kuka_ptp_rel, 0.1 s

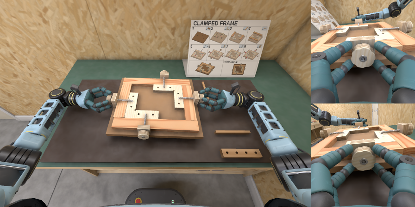R joints 26 36 -15 62 128 -92 0, 504 -212 83, 4 100 0, 99 -4 -9, 30, tips 19 -23 130, 19 23 130, -19 24 131, -19 -23 131. L joints 31 36 -21 57 131 -97 -12, 498 211 84, -5 -100 0, -100 5 -9, 34, tips 18 25 131, 19 -25 131, -19 -25 131, -19 25 131. Torso joints 686. Base. Head 0 52. Camera 129 0 529, 61 0 -79, 0 -100 0

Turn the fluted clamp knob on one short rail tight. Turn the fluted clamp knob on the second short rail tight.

R: PTP_REL {A1 -0.36, A2 -1.07, A3 1.88, A4 0.11, A5 -1.75, A6 -0.72, A7 -11.97}
R: GRIP(31.8)
L: PTP_REL {A1 0.33, A2 0.57, A3 -1.28, A4 -0.08, A5 1.08, A6 0.36, A7 11.87}
L: GRIP(33.6)
